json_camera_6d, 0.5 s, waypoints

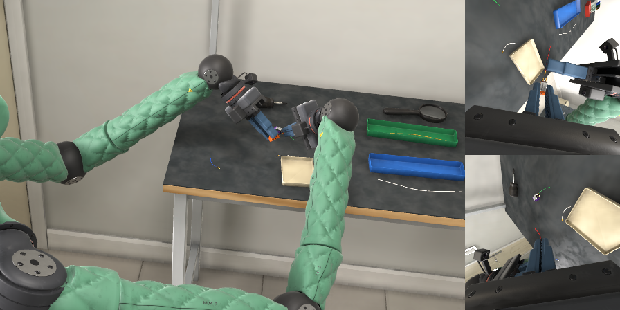R 143 -61 1974, -51 13 85, 35 93 7, 1. L 96 -53 1957, 66 74 13, 45 -26 -85, 11. Camera 2112, 7 -79 -61
{"right": {"position": [0.143, -0.061, 1.974], "rotation": [0.786, -0.336, 0.519, 0.353, 0.933, 0.069], "gripper": 0.001}, "left": {"position": [0.096, -0.053, 1.957], "rotation": [0.597, -0.625, 0.503, 0.452, -0.256, -0.854], "gripper": 0.011}}

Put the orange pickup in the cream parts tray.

{"right": {"position": [0.138, -0.062, 1.972], "rotation": [0.786, -0.336, 0.519, 0.353, 0.933, 0.069], "gripper": 0.000}, "left": {"position": [0.096, -0.053, 1.957], "rotation": [0.597, -0.625, 0.503, 0.452, -0.256, -0.854], "gripper": 0.000}}
